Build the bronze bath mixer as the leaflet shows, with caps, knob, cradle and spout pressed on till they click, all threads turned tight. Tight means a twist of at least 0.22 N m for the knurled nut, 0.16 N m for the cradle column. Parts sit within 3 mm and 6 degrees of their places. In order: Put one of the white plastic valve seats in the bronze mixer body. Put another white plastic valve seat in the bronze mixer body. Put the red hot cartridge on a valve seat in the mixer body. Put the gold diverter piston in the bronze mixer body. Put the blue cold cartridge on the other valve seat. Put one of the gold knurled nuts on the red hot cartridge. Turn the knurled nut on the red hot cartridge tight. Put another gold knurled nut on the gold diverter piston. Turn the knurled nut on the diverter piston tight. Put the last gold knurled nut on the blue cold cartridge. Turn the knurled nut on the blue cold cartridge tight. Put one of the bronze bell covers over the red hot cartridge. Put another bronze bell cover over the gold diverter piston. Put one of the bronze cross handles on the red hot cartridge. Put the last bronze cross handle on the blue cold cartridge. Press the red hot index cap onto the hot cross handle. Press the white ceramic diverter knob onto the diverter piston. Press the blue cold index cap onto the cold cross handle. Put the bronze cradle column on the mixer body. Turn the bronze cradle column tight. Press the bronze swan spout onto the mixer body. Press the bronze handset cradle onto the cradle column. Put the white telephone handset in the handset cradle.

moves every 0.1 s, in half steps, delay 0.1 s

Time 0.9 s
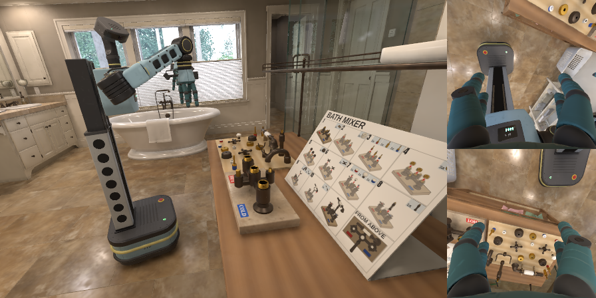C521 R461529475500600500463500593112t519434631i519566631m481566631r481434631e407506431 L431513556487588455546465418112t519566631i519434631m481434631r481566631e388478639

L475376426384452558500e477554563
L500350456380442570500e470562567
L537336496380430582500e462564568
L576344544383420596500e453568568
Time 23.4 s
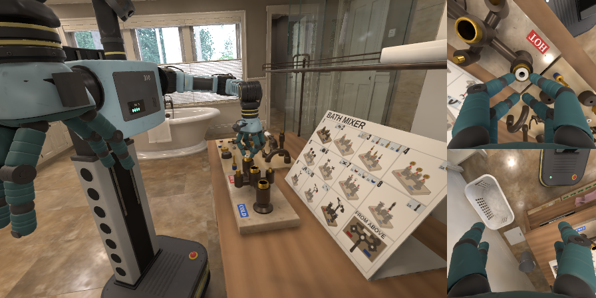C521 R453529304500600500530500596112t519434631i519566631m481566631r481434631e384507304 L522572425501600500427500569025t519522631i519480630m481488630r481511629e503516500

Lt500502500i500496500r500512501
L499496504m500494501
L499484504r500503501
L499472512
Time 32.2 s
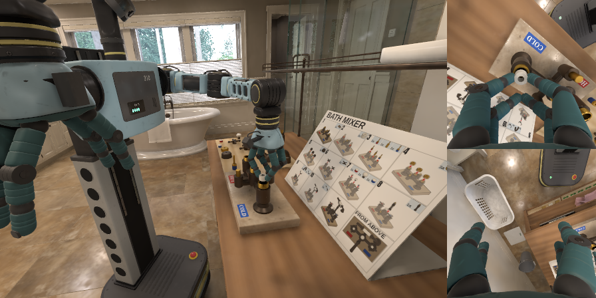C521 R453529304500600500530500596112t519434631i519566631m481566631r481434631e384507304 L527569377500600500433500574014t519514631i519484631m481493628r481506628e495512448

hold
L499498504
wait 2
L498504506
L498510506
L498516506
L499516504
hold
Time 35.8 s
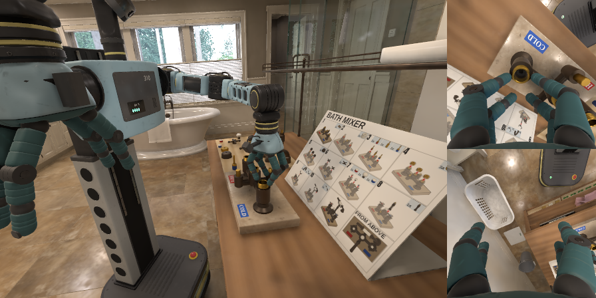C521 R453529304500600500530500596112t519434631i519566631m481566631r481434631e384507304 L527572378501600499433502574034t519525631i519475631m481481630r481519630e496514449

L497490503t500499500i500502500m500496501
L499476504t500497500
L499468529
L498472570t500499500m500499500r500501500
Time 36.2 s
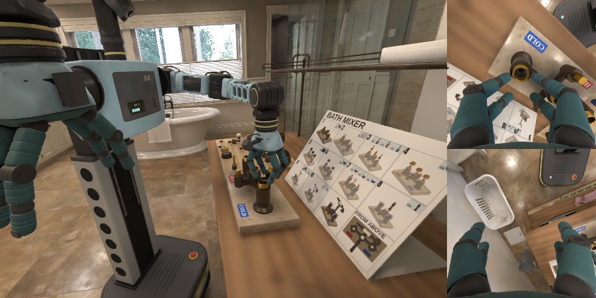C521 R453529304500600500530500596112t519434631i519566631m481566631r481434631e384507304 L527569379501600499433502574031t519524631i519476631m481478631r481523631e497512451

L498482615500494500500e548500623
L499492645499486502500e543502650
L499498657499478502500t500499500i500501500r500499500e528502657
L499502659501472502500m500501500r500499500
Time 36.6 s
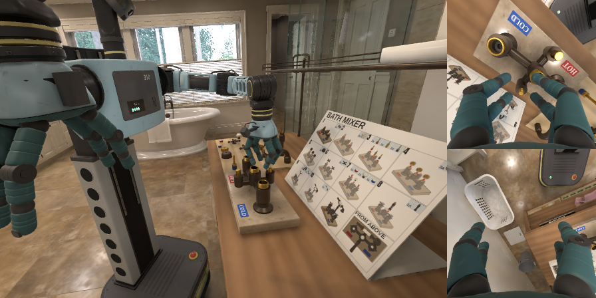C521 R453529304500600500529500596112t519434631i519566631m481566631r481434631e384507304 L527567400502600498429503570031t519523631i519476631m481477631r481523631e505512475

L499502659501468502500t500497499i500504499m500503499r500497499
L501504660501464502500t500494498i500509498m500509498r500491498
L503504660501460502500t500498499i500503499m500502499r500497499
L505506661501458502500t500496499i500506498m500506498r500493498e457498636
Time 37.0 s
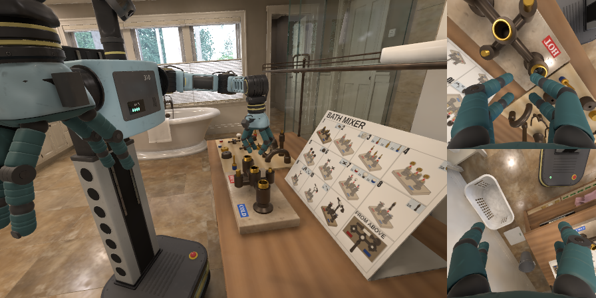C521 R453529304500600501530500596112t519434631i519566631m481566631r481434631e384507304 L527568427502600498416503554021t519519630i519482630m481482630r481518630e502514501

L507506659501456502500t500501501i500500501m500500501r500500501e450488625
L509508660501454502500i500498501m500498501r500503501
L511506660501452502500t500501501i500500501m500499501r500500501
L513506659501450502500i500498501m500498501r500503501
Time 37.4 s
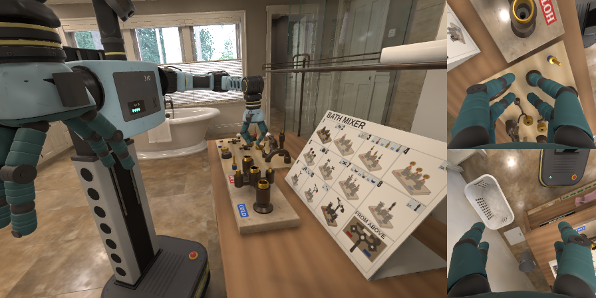C521 R453529304500600500530500596112t519434631i519566631m481566631r481434631e384507304 L529569454501600498405502530022t519520631i519482631m481481630r481518630e492512523

L515506659501450502500t500499500i500502500m500502500r500498500
L518506658501450502500t500495499i500507498m500507498r500493498
L522504657501450502500t500499500i500502500m500502500r500498500
L525504656502450501500t500496499i500507498m500506498r500494498
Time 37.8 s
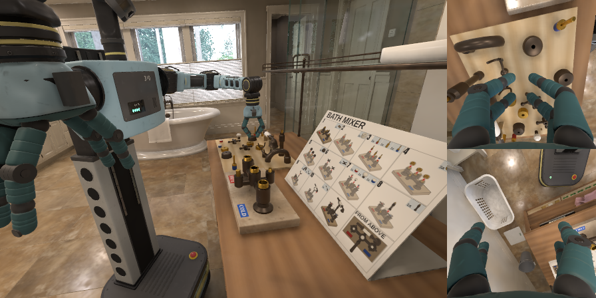C521 R453529304500600500530500596112t519434631i519566631m481566631r481434631e384507304 L532570481500600499400500500015t519517630i519485630m481485630r481514630e479510537

L529502655502450501500t500501500i500497501m500497501r500503501
L529502655502452501500t500501500
L531502653502454501500t500502501
L533502654502456501500t500501501m500498501
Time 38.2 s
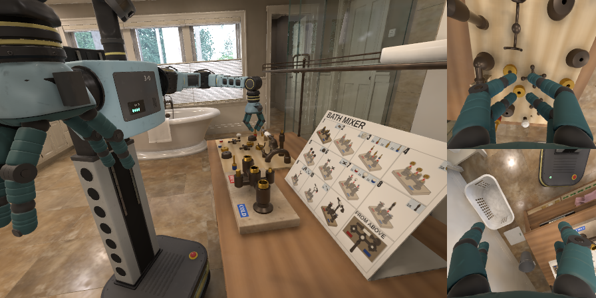C521 R453529304500600500530500596112t519434631i519566631m481566631r481434631e384507304 L537571508500600499404500471018t519517630i519484631m481483630r481516630e469508543

L531504653502460501500
L529508655502462499500
L523516653502466499500
L519524652502468499500
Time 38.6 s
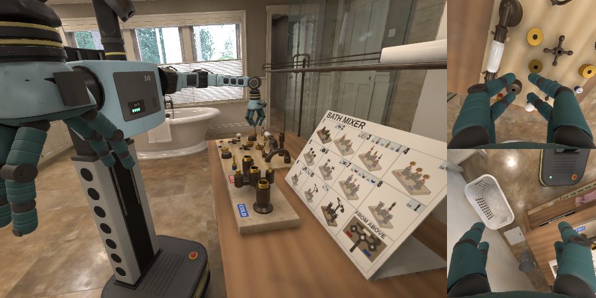C521 R453529304500600500530500596112t519434631i519566631m481566631r481434631e384507304 L542572535500600499414499450019t519518631i519483631m481482631r481517631e467507545

L513534646502474499500
L506544638502482499500e526512486
L500546616502490499500e531512484
L496540584
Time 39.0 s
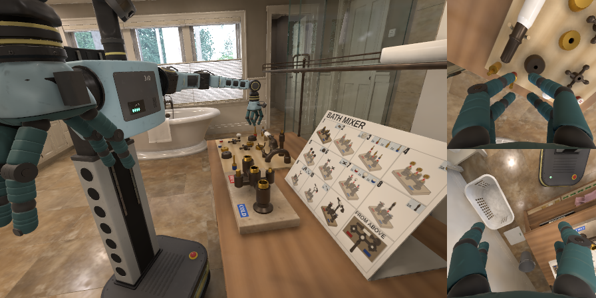C521 R453528304500600500530500596112t519434631i519566631m481566631r481434631e384507304 L544579559500600498421499439019t519518631i519483631m481482631r481517631e471509542

L495526548
L496514522
hold
hold
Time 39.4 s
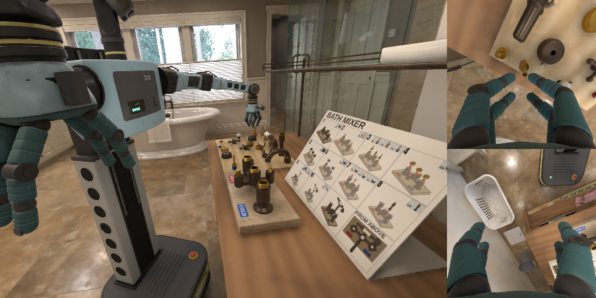C521 R453528304500600500530500596112t519434631i519566631m481566631r481434631e384507304 L544583565500600499421500439019t519518631i519483631m481482631r481517631e473510541

hold
hold
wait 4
L497498497
L497498495
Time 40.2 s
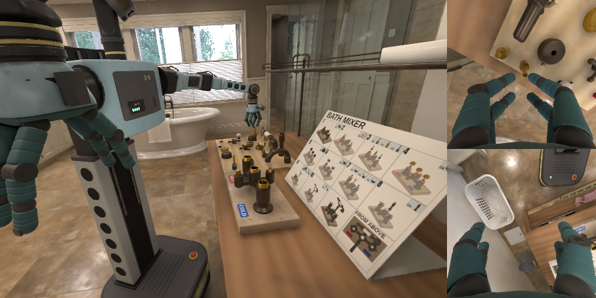C521 R453528304500600500530500596112t519434631i519566631m481566631r481434631e384507304 L544583565500600500421500439019t519518631i519483631m481482631r481517631e473510541

hold
hold
hold
L497508497
L495518497
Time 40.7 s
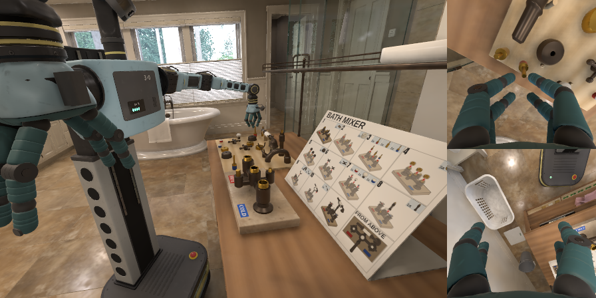C521 R453528304500600500530500596112t519434631i519566631m481566631r481434631e384506304 L544583565500600500421500439019t519518631i519483631m481482631r481517631e473510541

L495530495
L495538495
L495538495
L497530497
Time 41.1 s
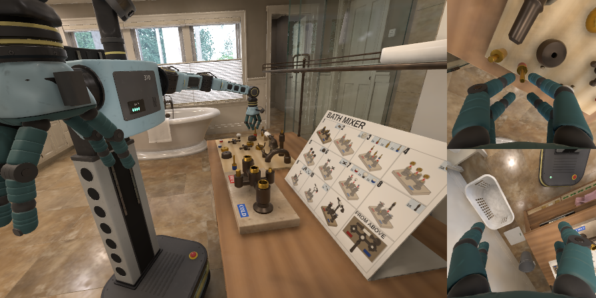C521 R453528304500600500530500596112t519434631i519566631m481566631r481434631e384507304 L543588564500600500421500439019t519518631i519483631m481482631r481517631e473512541

L498518499
L498506499
hold
Lt500495500i500504500m500504500r500496500
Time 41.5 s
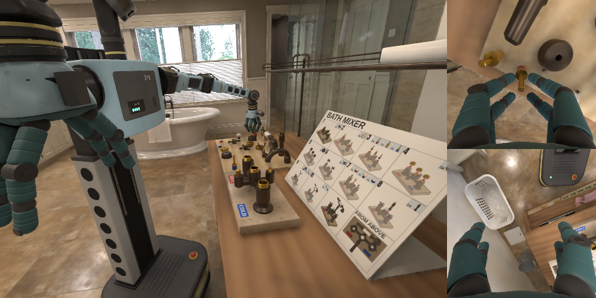C521 R453528304500600500530500596112t519434631i519566631m481566631r481434631e384507304 L543591564500600500421500439019t519518631i519483631m481482631r481517631e474513540

L498498499
Lt500495500i500504500m500504500
Lt500495500i500504500m500504500r500496500
Li500504500m500504500r500496500
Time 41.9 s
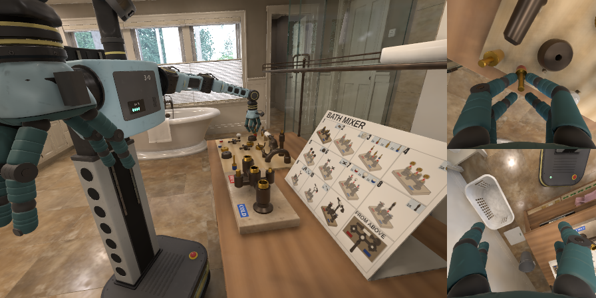C521 R453528304500600500530500596112t519434631i519566631m481566631r481434631e384507304 L543591564500600500421500439009t519512631i519487631m481486631r481513631e474513540

Lt500499500i500501500m500501500r500499500
Lt500496498i500506498m500506498r500495498
Lt500493497i500510496m500509496r500492496
hold
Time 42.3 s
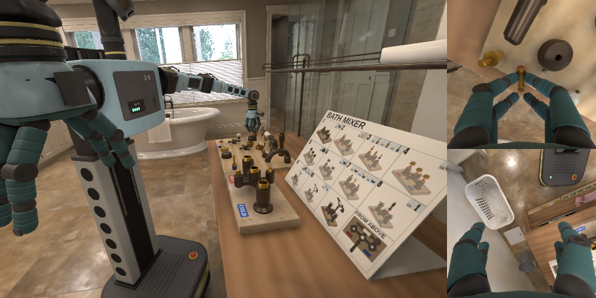C521 R453528304500600500530500596112t519434631i519566631m481566631r481434631e384507304 L543591564500600500421500439004t519510631i519489631m481491630r481509629e474513540

Lr500494498
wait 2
L498484499
L498466493
L493448465500502500500
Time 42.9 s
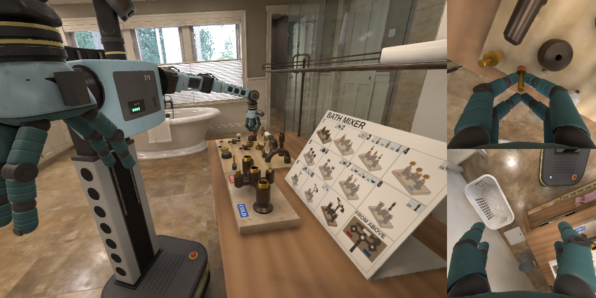C521 R453528304500600500530500596112t519434631i519566631m481566631r481434631e384507304 L543590564500600500421500439003t519509630i519489630m481494629r481506629e473512541

L488436430500506500500
L480434395500516500500
L478436374500530500500
L475444361500542500500
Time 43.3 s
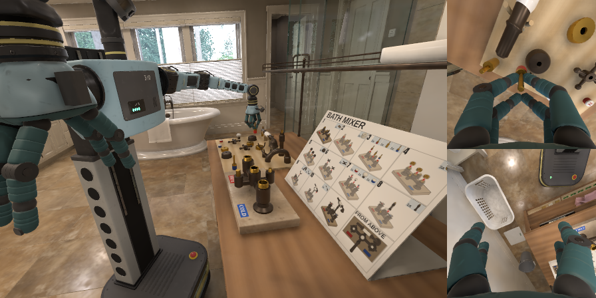C521 R453528304500600500530500596112t519434631i519566631m481566631r481434631e384506304 L541580551500600500418501443003t519509630i519489630m481494629r481506629e466507545

L475454355499552502500
L473466352498558501500
L474474350498564501500
L474484348498568501500
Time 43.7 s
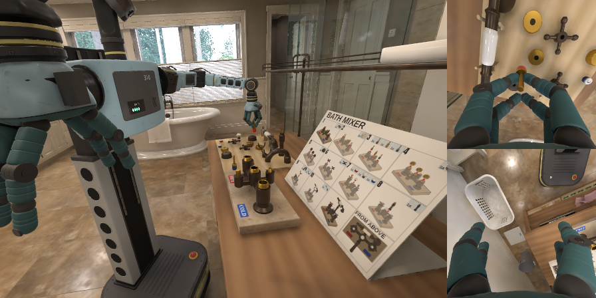C521 R453529304500600500530500596112t519434631i519566631m481566631r481434631e384506304 L537573527500600501404501471003t519509630i519489630m481494629r481506629e464506546

L475488346498572501500
L474492348498574501500
L474490348498576501500e556512469
L474488348498576501500e562510463
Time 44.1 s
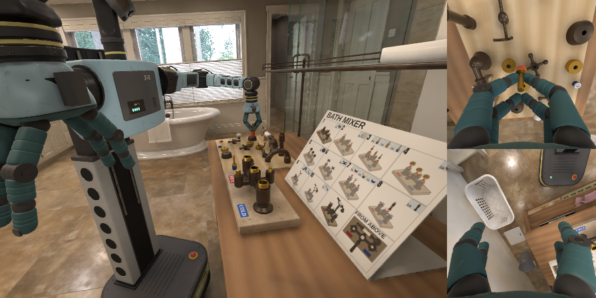C521 R453529304500600500530500596112t519434631i519566631m481566631r481434631e384506304 L533571501500600501401500513003t519509630i519489630m481494629r481506629e471508542

L474484348498574501500
L474482350498572501500
L474478350498570499500
L476476351498566499500
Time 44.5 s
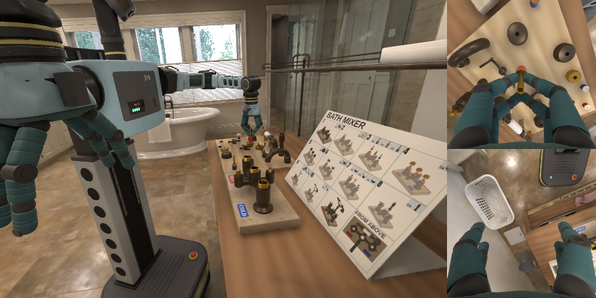C521 R453529304500600500530500596112t519434631i519566631m481566631r481434631e384507304 L529568474500600500416500554003t519509630i519489630m481494629r481506629e484510533

L476476351498562499500e576508411
L478478351498556501500e572504401
L477480353498550499500e566502393
L478484359498538499500e557502387
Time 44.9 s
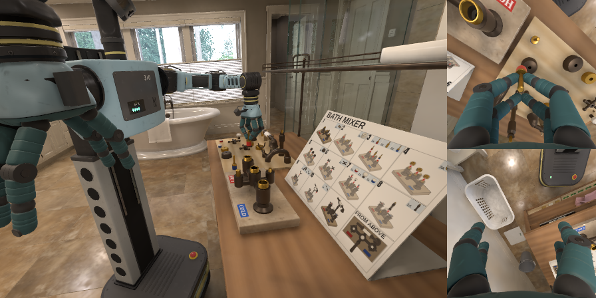C521 R453529304500600500530500596112t519434631i519566631m481566631r481434631e384506304 L525564448500600500441500581003t519509630i519489630m481494629r481506629e497512516

L479486370498528499500e546500390
L484490398
L488496430
L493498465
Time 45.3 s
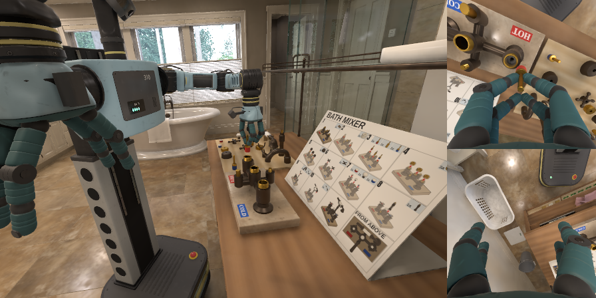C521 R453529304500600500530500596112t519434631i519566631m481566631r481434631e384507304 L522562427500600500455500589003t519509630i519489630m481493629r481506629e503512500

L497498487498500499500
hold
hold
hold
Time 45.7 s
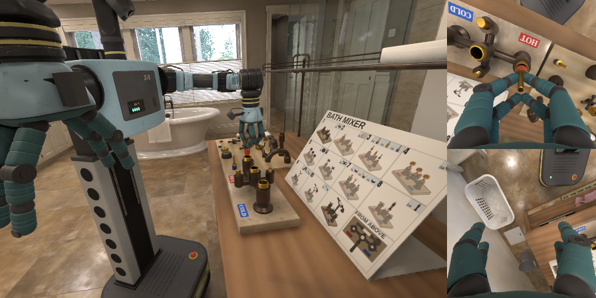C521 R453529304500600500529500596112t519434631i519566631m481566631r481434631e384507304 L522562423500600500455500589003t519509630i519489630m481494629r481506629e504512498

hold
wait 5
L498500506
hold
hold
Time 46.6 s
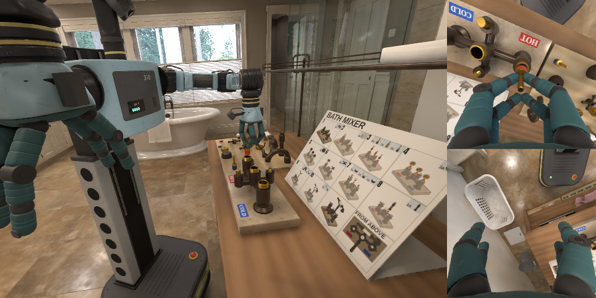C521 R453529304500600500530500596112t519434631i519566631m481566631r481434631e384507304 L522563424500600499455500589003t519509630i519489630m481494629r481506629e503512498

hold
hold
L499504502
L499512504
L499516504498500499500
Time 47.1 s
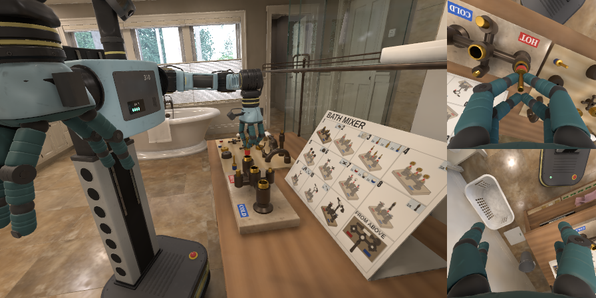C521 R453529304500600500530500596112t519434631i519566631m481566631r481434631e384507304 L522563424500600499455500589003t519509630i519489630m481494629r481506629e503512498

L499518504
L498522501
L498528501
L498534501
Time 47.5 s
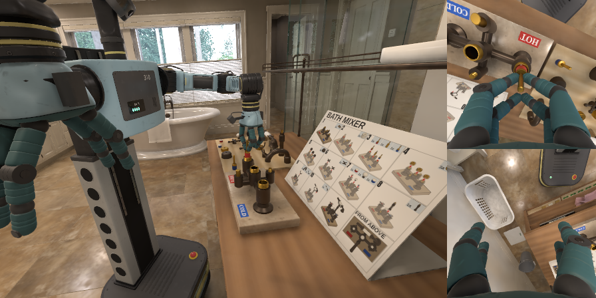C521 R453529304500600500530500596112t519434631i519566631m481566631r481434631e384507304 L522567424500600499455501589003t519509630i519490630m481494629r481506629e503514499

L499536502
L499528502
hold
hold
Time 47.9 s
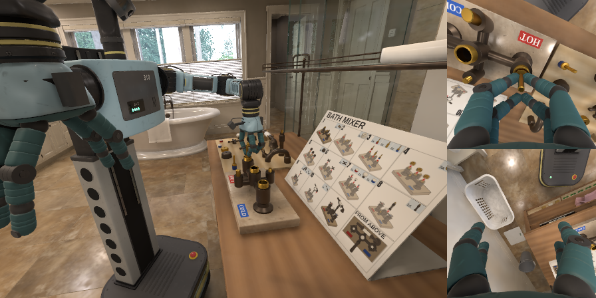C521 R453529304500600500530500596112t519434631i519566631m481566631r481434631e384506304 L522571424500600499455501589003t519509630i519490630m481494629r481506629e503516499

L499504504
hold
Lt500496499i500507497m500503499r500497499
Lt500499500i500502499m500501500r500499500
Lt500501500i500499500m500499500r500501500
Lt500504500i500497500m500497500r500503500
L499504502t500506500i500495500m500495500r500505500
Lt500508500i500493500m500493501r500507501
Lt500509501i500493501m500493502r500507502
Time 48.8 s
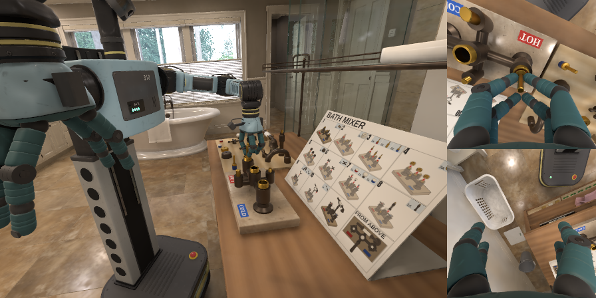C521 R453529304500600500530500596112t519434631i519566631m481566631r481434631e384507304 L522572424500600499455501589009t519511630i519487630m481490629r481510629e503516499

Lt500509502i500494501m500494502r500506502
L499496504t500504501i500499501
L499482504t500499500
L499464502r500502500
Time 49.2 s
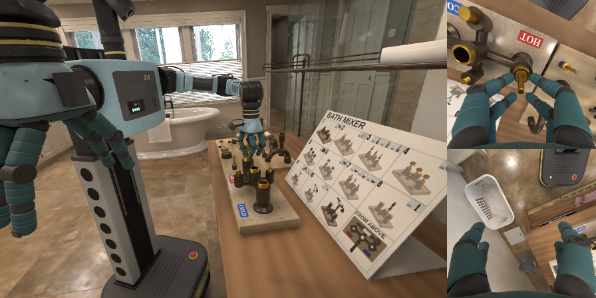C521 R453529304500600500530500596112t519434631i519566631m481566631r481434631e384507304 L522572424500600499455501589023t519520631i519481631m481484631r481516631e503516499

L498442501t500498500i500501500m500499500
L499428504
L502432517
L508446539500498500500e495474528
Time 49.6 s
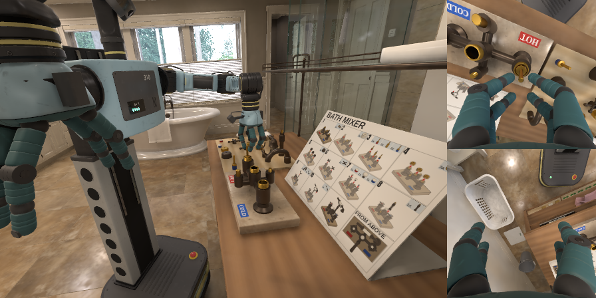C521 R453529304500600500530500596112t519434631i519566631m481566631r481434631e384507304 L522562424500600499455501589020t519518631i519482631m481483631r481517631e503512500

L518476579500486500500e481486563
L527502617500472500500e467492591
L532522643501452502500
L536528652501434502500
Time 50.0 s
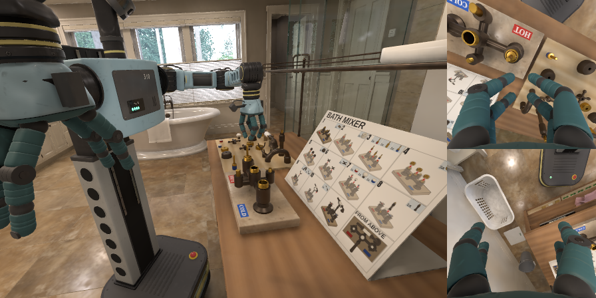C521 R453529304500600500529500596112t519434631i519566631m481566631r481434631e384507304 L525558438501600498447502585020t519518631i519482631m481483631r481517631e498510513

L534528650501420502500
L533528646502412501500
L529524638502410501500
L529522630502408501500
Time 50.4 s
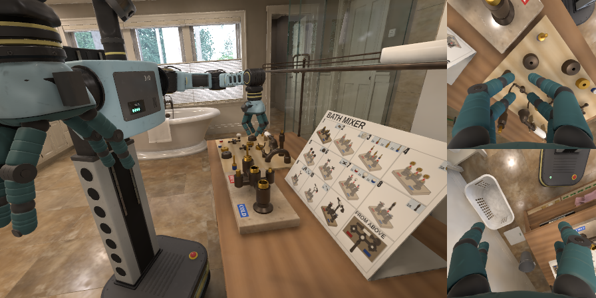C521 R453529304500600500530500596112t519434631i519566631m481566631r481434631e384507304 L532563464500600499414501551020t519518631i519482631m481483631r481518631e487511529

L527520625502408501500
L528520621502408501500
L526518619502410501500
L526516619502410501500
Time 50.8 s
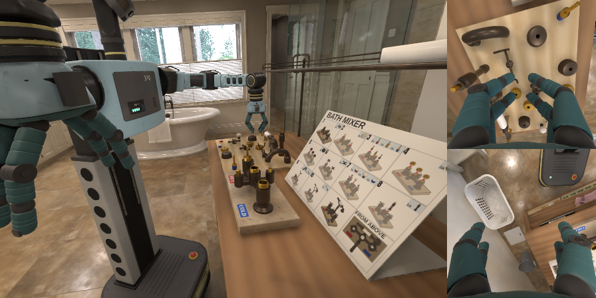C521 R453529304500600500530500596112t519434631i519566631m481566631r481434631e384507304 L537567485500600499400500498020t519518631i519482631m481483631r481518631e479510537

L526514619502408501500
L526516619502408501500
L526518621502408499500
L527520623502410499500
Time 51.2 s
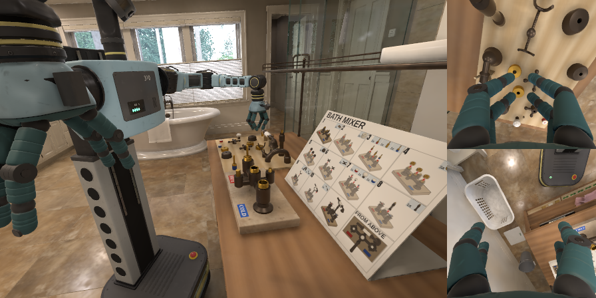C521 R453529304500600500530500596112t519434631i519566631m481566631r481434631e384507304 L542570506499600499416499445020t519518631i519482631m481483631r481518631e473509541

L527520631502410499500
L530522636502410499500
L531522645502414499500e507500496
L531522647502420499500e524504486
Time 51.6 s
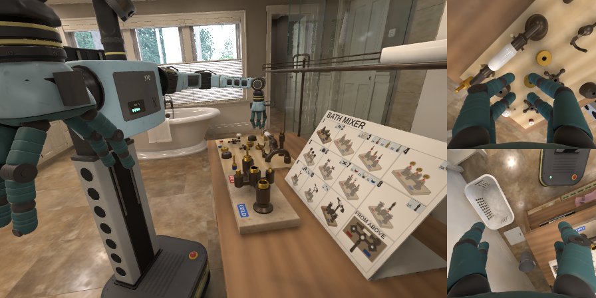C521 R453528304500600500530500596112t519434631i519566631m481566631r481434631e384507304 L547574529499600499457499410020t519518631i519482631m481483631r481518631e472509542

L533518648502436499500e536506474
L529514638502452499500
L524510610502474499500
L515506574502488499500
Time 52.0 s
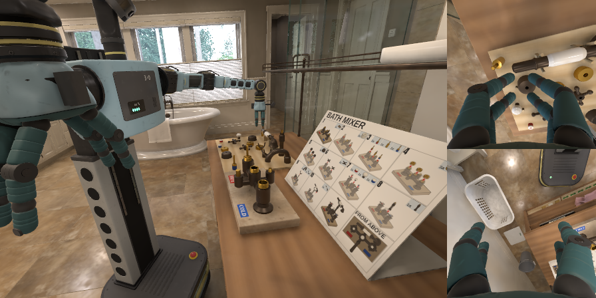C521 R453528304500600500530500596112t519434631i519566631m481566631r481434631e384507304 L552577554499600499494499400020t519518631i519482631m481483631r481518631e480511536

L508504539
hold
hold
hold
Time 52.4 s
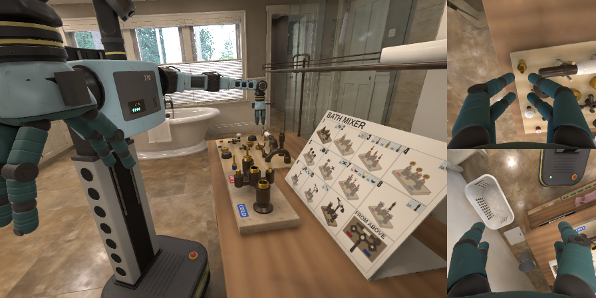C521 R453528304500600500530500596112t519434631i519566631m481566631r481434631e384507304 L554578561500600500497500400020t519518631i519482631m481483631r481518631e484512533

hold
hold
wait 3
L497496497
L497496495
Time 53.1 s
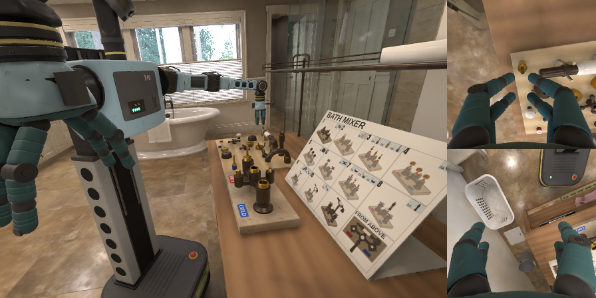C521 R453528304500600500530500596112t519434631i519566631m481566631r481434631e384507304 L554578561500600500496500400020t519518631i519482631m481483631r481518631e483512533

hold
hold
hold
L498508499
L498518499
